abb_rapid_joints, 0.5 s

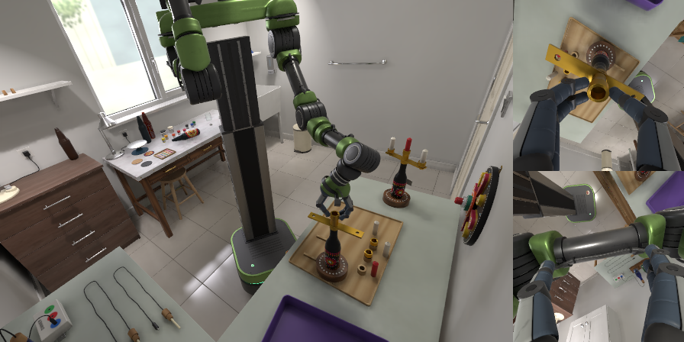R joints -5 79 127 -3 114 2, 277 -199 1628, 0 0 -100, 100 0 0, 126, tips 0 -75 146, 12 74 147, -12 74 147. L joints -3 42 52 35 -111 70, 671 138 1068, 0 4 -100, -52 -85 -3, 27, tips 0 23 144, 12 -22 146, -12 -20 145. Torso joints 822. Base. Camera 1209 -219 1662, -83 17 -53, 28 95 -13
T_ROB_R: MoveAbsJ [-4.8,78.6,127.1,-3.4,114.4,2.3], vmax, fine, tool0;
T_ROB_R: g_MoveTo 126.1;
T_ROB_R: Set_thumb [0.0,-74.8,145.6];
T_ROB_R: Set_index [11.5,73.6,146.7];
T_ROB_R: Set_middle [-11.5,73.6,146.7];
T_ROB_L: MoveAbsJ [-2.8,41.9,52.0,35.0,-111.1,69.6], vmax, fine, tool0;
T_ROB_L: g_MoveTo 27.0;
T_ROB_L: Set_thumb [0.0,23.1,144.2];
T_ROB_L: Set_index [11.5,-21.5,146.1];
T_ROB_L: Set_middle [-11.5,-20.5,145.3];
Set_torso [822.2];
Set_base [0.0,0.0,0.0];

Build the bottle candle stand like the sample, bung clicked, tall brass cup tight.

T_ROB_R: MoveAbsJ [-4.8,78.5,127.1,-3.4,114.5,2.3], vmax, fine, tool0;
T_ROB_L: MoveAbsJ [-1.6,41.4,60.6,39.1,-110.2,85.0], vmax, fine, tool0;
T_ROB_L: g_MoveTo 39.5;
T_ROB_L: Set_thumb [0.0,28.8,145.5];
T_ROB_L: Set_index [11.5,-28.0,146.1];
T_ROB_L: Set_middle [-11.5,-27.5,146.3];
Set_base [-0.1,0.1,0.0];
